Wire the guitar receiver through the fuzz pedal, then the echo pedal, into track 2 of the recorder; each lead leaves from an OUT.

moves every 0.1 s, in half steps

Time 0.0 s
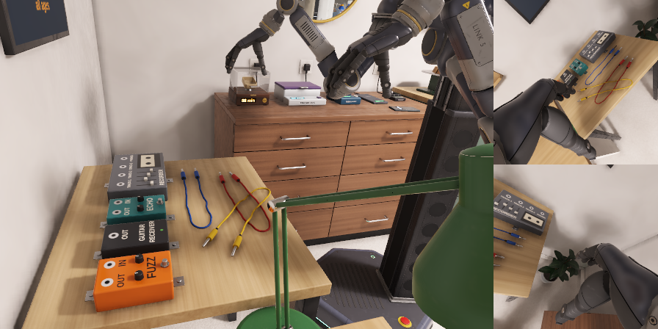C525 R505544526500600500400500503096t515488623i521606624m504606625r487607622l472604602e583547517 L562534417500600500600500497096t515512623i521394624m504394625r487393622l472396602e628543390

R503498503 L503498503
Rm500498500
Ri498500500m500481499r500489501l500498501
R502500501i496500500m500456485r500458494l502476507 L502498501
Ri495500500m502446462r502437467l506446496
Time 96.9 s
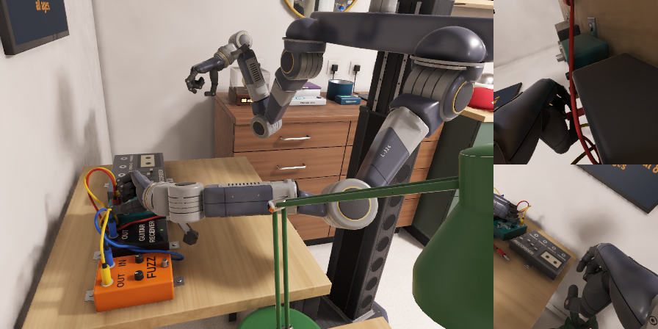C525 R468564514484595473413474458014t517527607i517568607m506544574r490540566l479539560e526593540 L430604407407537498503504400001t514464605i518442608m506455563r490457556l478458551e553580380

hold
L504520500t507476484
L504508500t506482490i504519487m500501503r500501502l500501501
L503496499t505496499i501504496m500501506r500501503l501502505
L503494499t504507501i499493499m500502508r500502508l501502508
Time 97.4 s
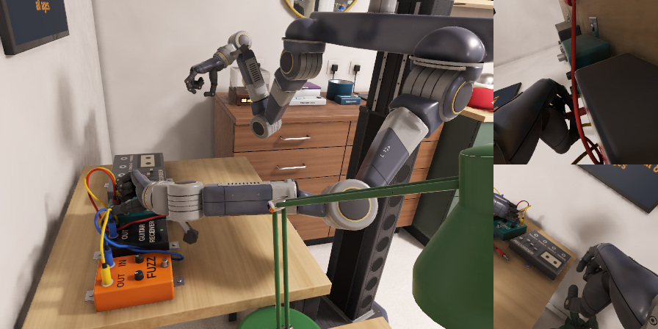C525 R467564513484595473413474457014t517527607i517568607m506544574r490540566l479539560e526593540 L430603407408539498503504400000t515464605i519442608m506456566r490458558l478459552e553580379

L506496500t503509502i499492500m500500506r500501505l501502506
R504498500500500500500 L527492503t502509503i499492501m500500503l500501504
L553488503503498499500t501506501i500497501m500500502r500500502
L574480509509492493500t500502500m500500503e565528469
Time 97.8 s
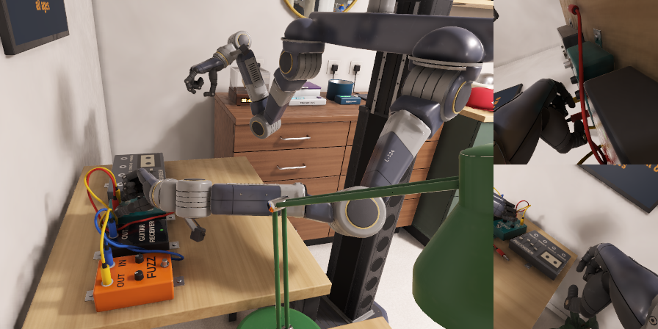C525 R467564513485595473413474457014t517527607i517568607m506544574r490540566l479539560e526593540 L436602407408539498504504400014t518474607i517433608m506456572r490459563l478461559e559584377

L583470519517484485500t500499499i500501500r500500502e570526468
L571468527526476478500e553520483
L550470530533470473500r500501501e531524509
L540472530536468470500t499499500r500501501e516524524
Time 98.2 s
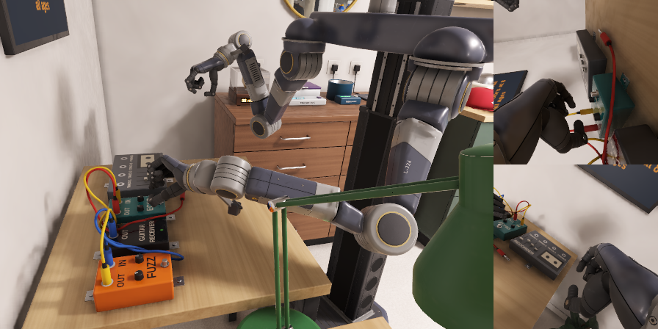C525 R467564513484595473413474457014t517527607i517568607m506544574r490540566l479539560e526593540 L451596412416554491523520405013t518473607i518434608m506456574r490459565l478461559e571589374

L535476530537466468500e506520528
L531478530537464468500
L526480530537464468500
L521484533537464468500
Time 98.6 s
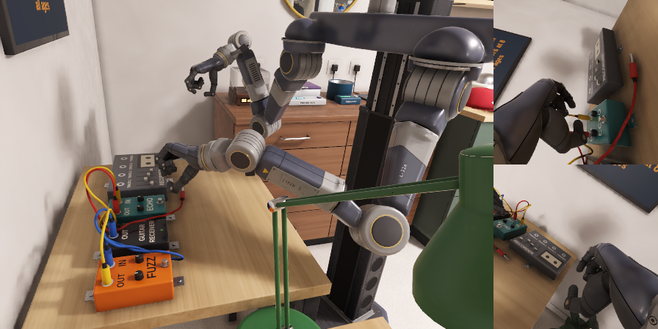C525 R467564513485595473413474457014t517527607i517568607m506544574r490540566l479539560e526593540 L458592419435575490553536423013t517472607i518434608m506456574r490460566l478461559e571593380

L518490534537464468500
L517496533537464468500
L514502530536464470500
L509506530536464470500
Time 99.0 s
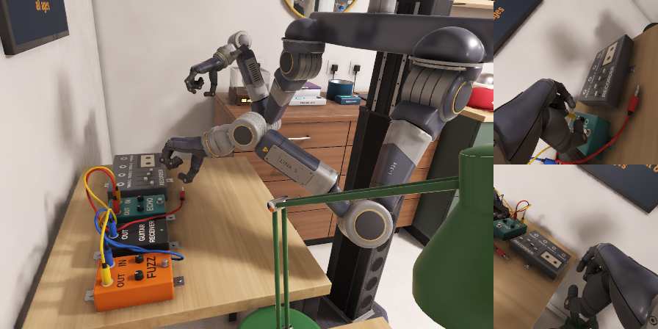C525 R467564513485595473413474457014t517527607i517568607m506544574r490540566l479539560e526593540 L462592427457590498579537452013t517472607i518434608m506456574r490460566l478461559e566594387

L507512529537464468500
L506518526539464469500
L506524522536464470500
L505530519536466470500
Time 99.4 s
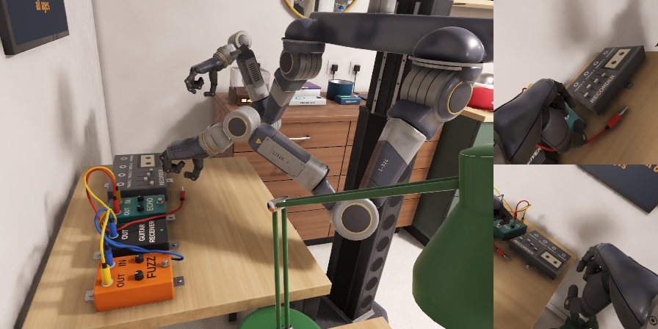C525 R467564513485595473413474457014t517527607i517568607m506544574r490540566l479539560e526593540 L464597433478596517596524486013t517472607i518434608m506456574r490460566l478461559e562593393

L502534516536466472500
L502538512530470474500
L503538508526476478500
L502538505517484485500
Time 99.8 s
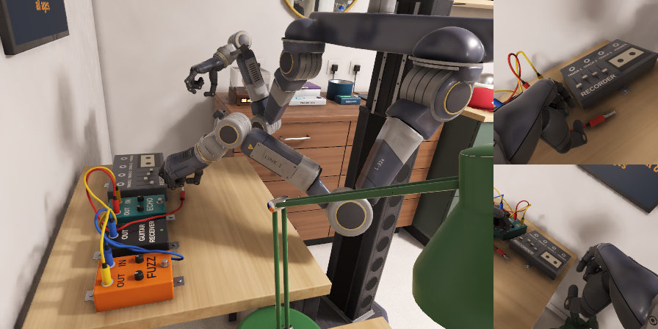C525 R467564513485595473413474457014t517527607i517568607m506544574r490540566l479539560e526593540 L465605437492593537599505512013t517472607i518434608m506456574r490460566l478461559e561594397

L503538503509492493500
L502524501503496497500
L503506499
hold
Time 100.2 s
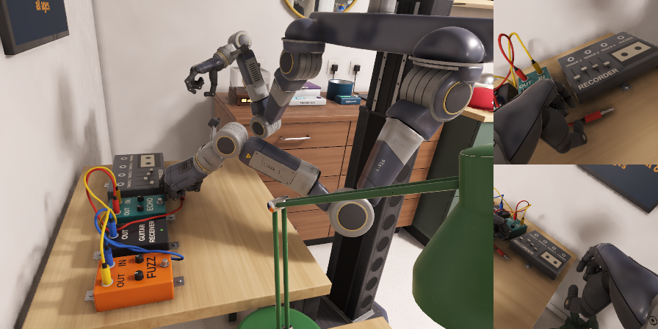C525 R467564513485595473413474457014t517527607i517568607m506544574r490540566l479539560e526593540 L465610437494591540599500516013t517472607i518434608m506456574r490460566l478461559e562595398

hold
L502510512
L499522523
L499534528
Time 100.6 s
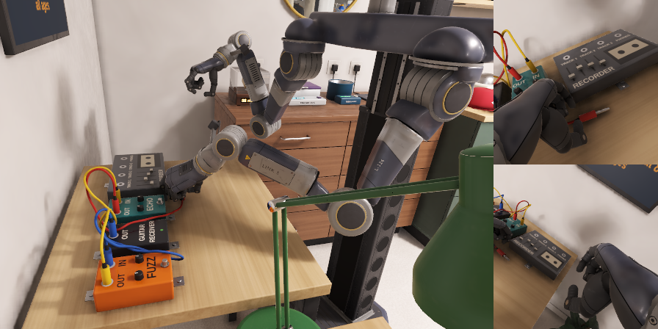C525 R467564513485595473413474457014t517527607i517568607m506544574r490540566l479539560e526593540 L464614440493592540599500516012t517472607i517435608m506456574r490460566l478461559e563595399

L502540522502502501500
L510534522
L516524520
L515518517
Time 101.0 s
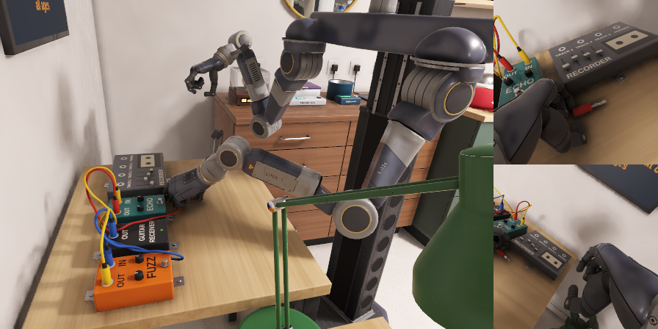C525 R467564513485595473413474457014t517527607i517568607m506544574r490540566l479539560e526593540 L466620442492591541599501517012t517472607i517434607m506456574r490460566l478461559e566597400

L510514513i500498501
hold
L506508511
hold
hold
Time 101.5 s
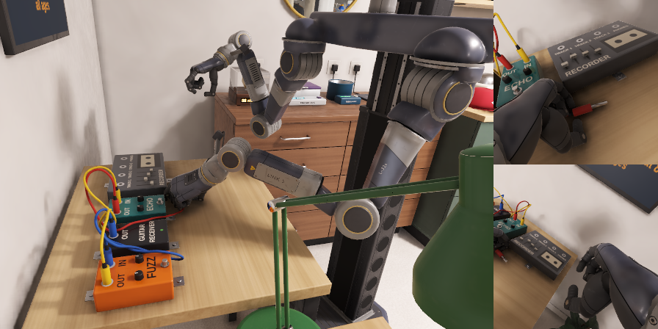C525 R467564513484595473413474457014t517527607i517568607m506544574r490540566l479539560e526593540 L466620442492591541599501517012t517471606i517433608m506456574r490460566l478461559e567598400

Lt501496501i501505500
hold
Li500505500
Li501505500
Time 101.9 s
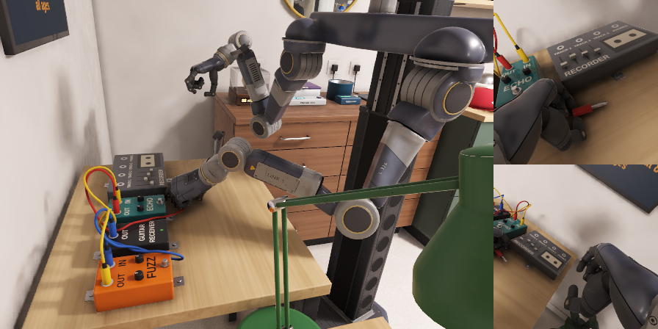C525 R467564513484595473413474457014t517527607i517568607m506544574r490540566l479539560e526593540 L467620443492591541599501516006t518468606i518437608m506456574r490460566l478461559e567598400

Lt499499500
Lt499498500i501505500
Lt499497500i500505500
Lt499501500i500501500
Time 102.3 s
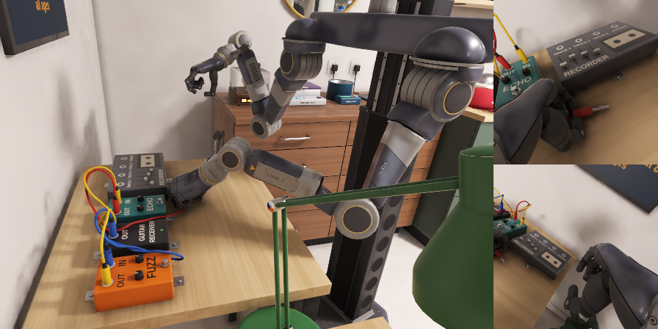C525 R467564513484595473413474457014t517527607i517568607m506544574r490540566l479539560e526593540 L467620443492591541599501516003t518466606i518441608m506456574r490460566l478461559e567598400

Lt500494497i501506496m500500499r500500499l501500499
Lt501488494i502512493m500500497r500500497l501500497
Lt502483492i503516491
Lm500500497r500500497l501500497
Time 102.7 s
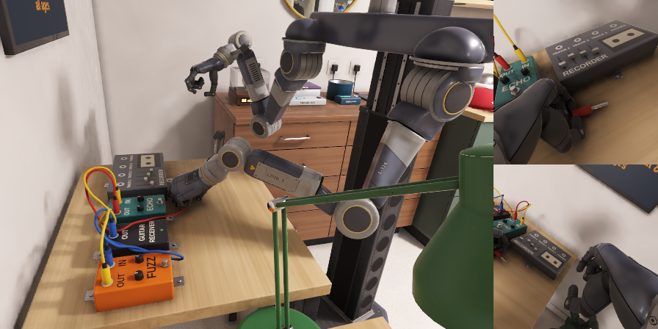C525 R467564513484595473413474457014t517527607i517568607m506544574r490540566l479539560e526593540 L467621443493591541599501516001t518465605i519443607m507456571r490460563l479461557e567598400

Lt502484492m500500497r500500497
Lm500500497r500500497l500500498
Lm500500497r500500497l500500498
hold
Lt501484491m500500497r500499497l500499498
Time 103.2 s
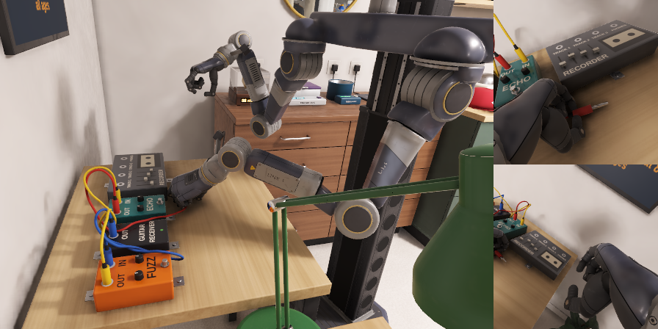C525 R467564513484595473413474457014t517527607i517568607m506544574r490540566l479539560e526593540 L467621443493591541599501516001t518465606i519443607m507456567r490460559l479461554e567598400

L502490505498502499500
L503462503497502501500m500500497
R502498501 L497430503490508509500t501483491i502516491m500499498r499499499l500499499e475484487
L491412505478518517500
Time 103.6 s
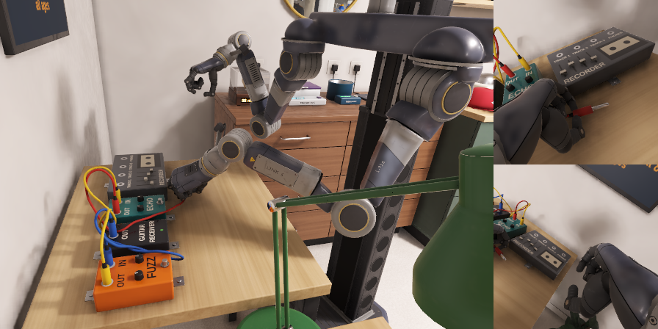C525 R467564514485595473413474458014t517527607i517568607m506544574r490540566l479539560e526593541 L467615444492592539599502515001t518465606i520443607m507456564r490459557l479460552e564597399

L485410509467526523500t502485492i502514492m500499499r500499499l500499499
L479418515459530526500t501489494i501510494r500499499l500499499
L473430517456532527500t501492496i501508496m500500499
L467440517456534527500r500499499
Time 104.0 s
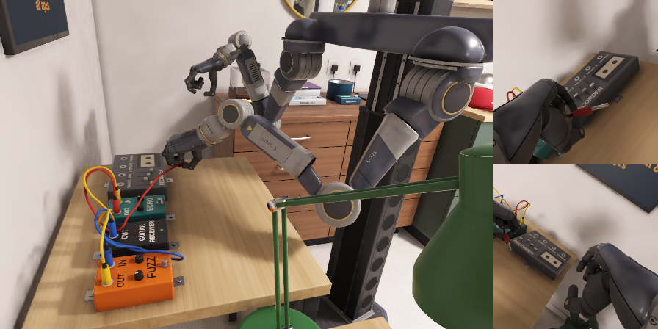C525 R467564513485595473413474457014t517527607i517568607m506544574r490540566l479539560e526593541 L461595446479597512597523487002t517465606i518443608m507455563r490458556l478458551e554589397

L461448516458534528500t501490495i502510495
L456454516457532530500t501488494i502511494
L452462517457532530500t502486493i503513493
L450470516457534530500t502485492i503514492
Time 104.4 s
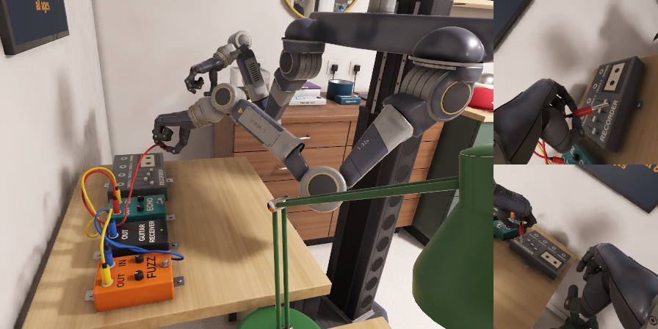C525 R467564513485595473413474457014t517527607i517568607m506544574r490540566l479539560e526593541 L450585449458590488583532454002t517465606i518443608m507455562r490457556l478458551e545581396

L448478515458534528500t502483491i503515491
L447484513458532528500t502482490i503516490e474464489
L448492511457532530500e477464488
L449500509457534530500t502483490i503516490
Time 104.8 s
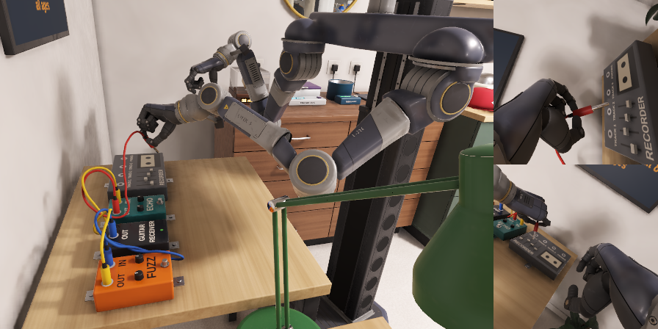C525 R467564513485595473413474457014t517527607i517568607m506544574r490540566l479539560e526593541 L436581451436572474560527425001t518465606i520443608m507455562r490457555l478458551e539573394

L451506508460534529500
L455512505460532529500
L460516503461530527500
L464520502467526523500
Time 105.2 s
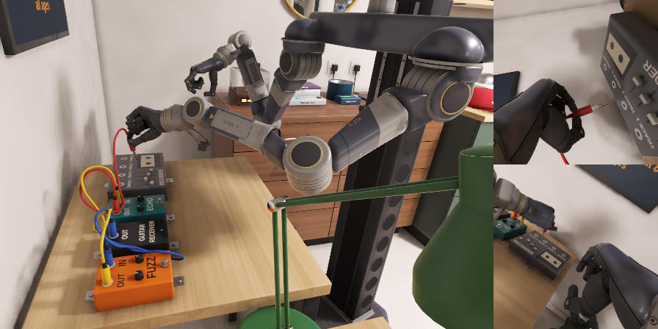C525 R467564513485595473413474457014t517527607i517568607m506544574r490540566l479539560e526593541 L425583453416547473535510407001t518465606i518443608m507455562r490457555l478458551e535566393

L470524498476520516500
L475530498487512510500t502487493i503512493
L484522498496504505500t501492496i502508496r499499500
L496510500
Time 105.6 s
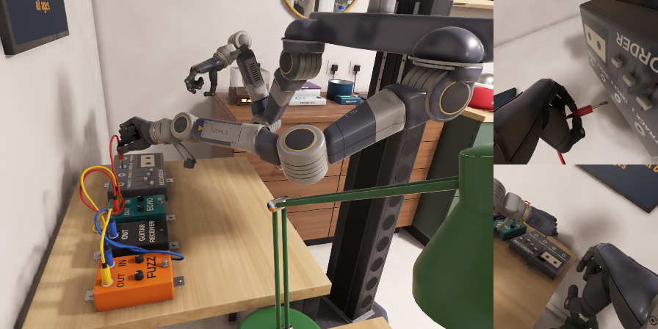C525 R467564513485595473413474457014t517527607i517568607m506544574r490540566l479539560e526593541 L418588453410537477526501403002t518465606i518443608m507455562r490457555l478458551e533562395

L503500499500500500500
L506498500
hold
hold
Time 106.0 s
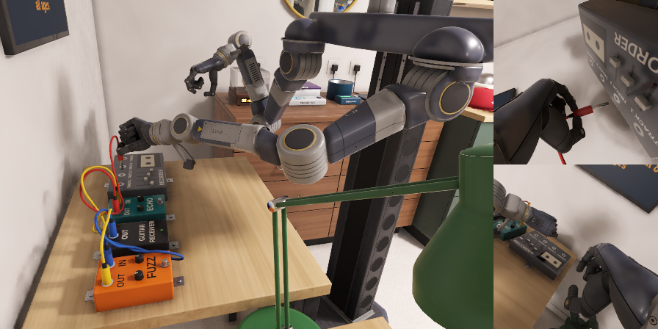C525 R467564513485595473413474457014t517527607i517568607m506544574r490540566l479539560e526593541 L418589453410537477526501403002t518466607i520443608m507455562r489457556l478458551e533562395

hold
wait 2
L503502499505500504500
L503506499509500510500
L504508500509500510500
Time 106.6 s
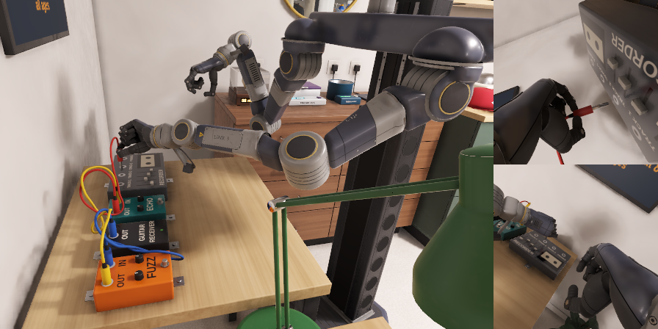C525 R467564513485595473413474457014t517527607i517568607m506544574r490540566l479539560e526593541 L418590453409534478525507404002t518466607i520443608m507455562r489457556l478458551e534565395

L504506500508500508500
L503510499504500506500
L503512499
L503512499
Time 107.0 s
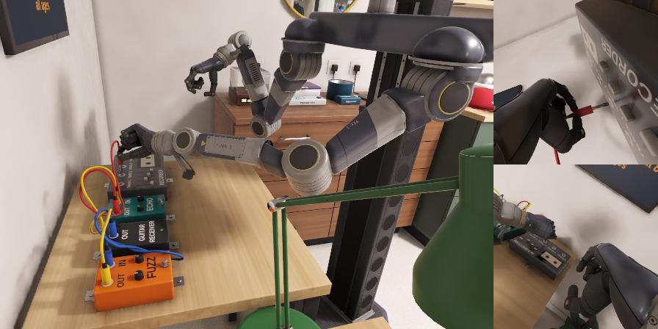C525 R467564513485595473413474457014t517527607i517568607m506544574r490540566l479539560e526593541 L418592453407532479525510404002t518466607i520443608m507455562r489457556l478458551e537570397

L503510499
L503512499
L504512500
L504508500
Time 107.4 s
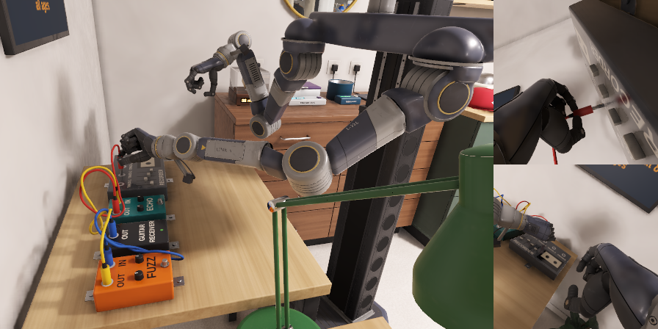C525 R467564513485595473413474457014t517527607i517568607m506544574r490540566l479539560e526593541 L418595453407532479525510404002t518466607i520443608m507455562r489457556l478458551e537571398

hold
hold
L503510499503500493500t501488494i501511493m500500501
L503522499504500484500t501487493i501513492
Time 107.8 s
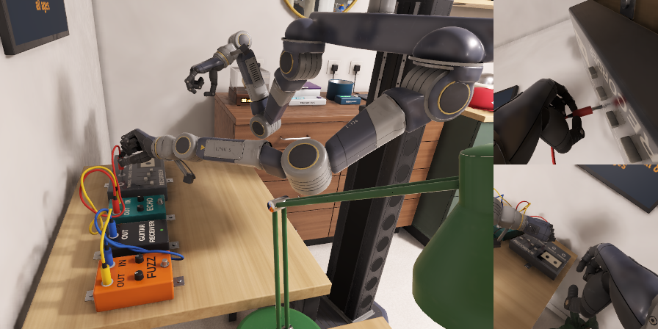C525 R467564513484595473413474457014t517527607i517568607m506544574r490540566l479539560e526593541 L418596453409535480525511404002t517465606i518443608m507455563r489457556l478458551e537570398

L502530496504500486500t502485492i502514491
L500534494502500490500t503482490i502516490
L504538495501500492500t504480489i500519487
L504542495t507479487i502521484
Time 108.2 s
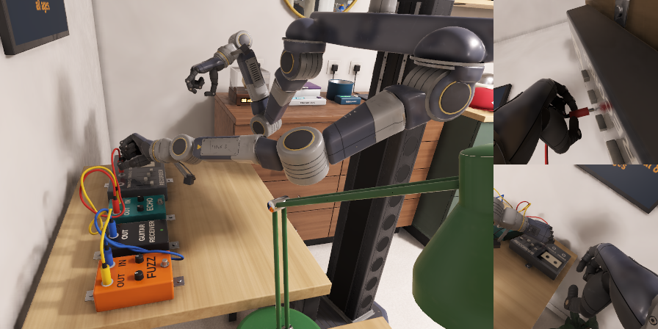C525 R468564513484595473413474457014t517527607i517568607m506544574r490540566l479539560e526593540 L418601453411541481525511404000t513464605i519443608m507455563r489457556l478458551e533564397

L504538495t508477485i504523483
Lt508474483i505525481
hold
hold
L503508497t505486493i503514492
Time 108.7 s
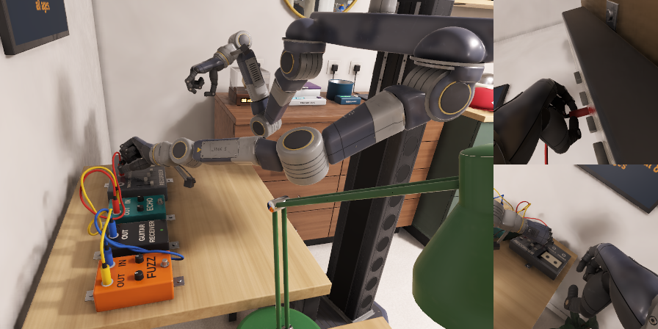C525 R467564513484595473413474457014t517527607i517568607m506544574r490540566l479539560e526593540 L418603453411541481525511404000t513464605i519442608m507455563r489457556l478458551e533564398

L503498497t500501500i500501500
L502496496t500502500i500499500
L505496498t500503500i500498500
L524496504t500504501i500497499
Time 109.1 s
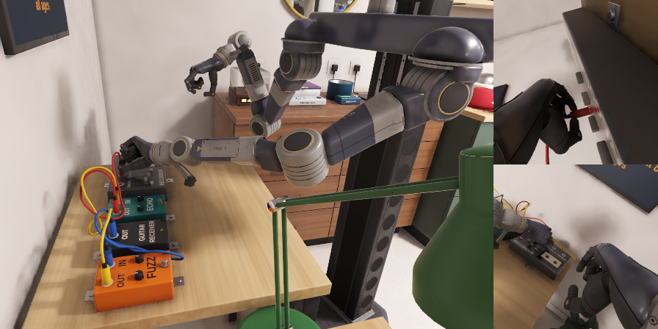C525 R467564513485595473413474457014t517527607i517568607m506544574r490540566l479539560e526593541 L419602453411542481526510404005t512467606i518440608m507455563r489457556l478458551e534564397

L546494510t501507500i500492499m500501503r500501502l500501501
L570484514t501514501i498484499m500501506r501504504l501503503
L588474517t500518508i497480507m500502507r500501505l500501504
L598466519t500514507m500500506r500501503l501501503
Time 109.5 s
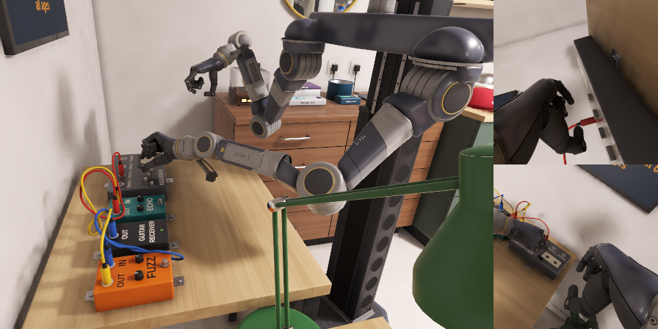C525 R467564513485595473413474457014t517527607i517568607m506544574r490540566l479539560e526593541 L432599456411542481526510404026t513481609i516424610m507457569r490459559l478460554e545580393

L601460523m500500505r500499504l501500505
L597454523
L590450523t501501500r500499503l500500504
L577452519t502501500r500500502l500500502
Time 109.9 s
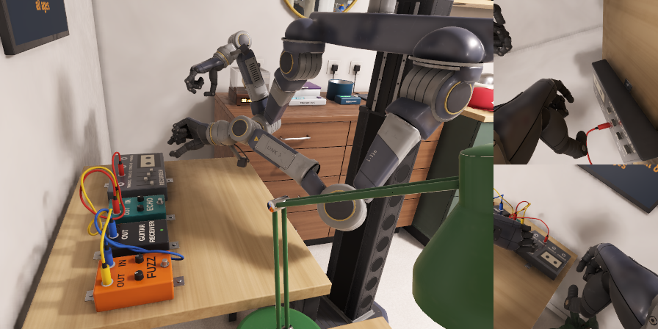C525 R467564513485595473413474457014t517527607i517568607m506544574r490540566l479539560e526593541 L455588461411541481526511404037t514489613i515417615m507457574r490458564l478461559e557590392

L563456515
L547466513r500501501
L533474509
L519486506r500501501
